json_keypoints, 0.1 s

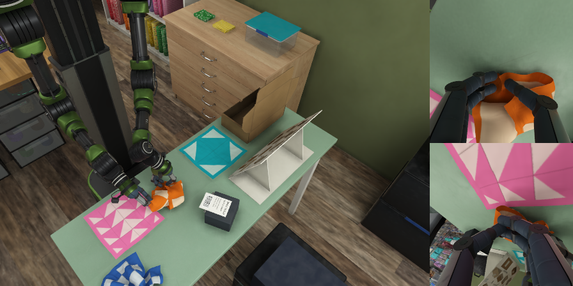R 571 -171 71, 41 34 -85, -91 25 -34, 0, tips 0 -1 140, 12 2 143, -12 4 144. L 513 -48 16, 0 0 -100, 76 65 -1, 11, tips 0 14 144, 12 -15 145, -12 -15 145. Base. Camera 1191 -434 1204, -45 46 -77, 70 71 2
{"right": {"points": [521.4, -211.8, 172.2, 579.7, -173.6, 74.1, 561.6, -168.6, 67.2], "thumb": [0.0, -0.6, 140.4], "index": [11.5, 2.5, 143.1], "middle": [-11.5, 4.1, 143.8]}, "left": {"points": [513.5, -47.3, 135.6, 525.0, -37.7, 15.6, 501.3, -58.1, 15.7], "thumb": [0.0, 13.5, 143.8], "index": [11.5, -15.0, 145.3], "middle": [-11.5, -14.7, 145.3]}, "base": [0.0, 0.0, 0.000]}

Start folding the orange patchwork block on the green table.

{"right": {"points": [522.1, -211.7, 172.1, 580.4, -173.4, 73.9, 562.2, -168.5, 67.1], "thumb": [0.0, 17.4, 128.8], "index": [11.5, -12.0, 135.1], "middle": [-11.5, -13.0, 134.6]}, "left": {"points": [513.5, -46.9, 133.2, 521.8, -39.8, 13.1, 504.3, -54.9, 13.3], "thumb": [0.0, 7.8, 141.7], "index": [11.5, -10.5, 144.1], "middle": [-11.5, -10.3, 144.1]}}
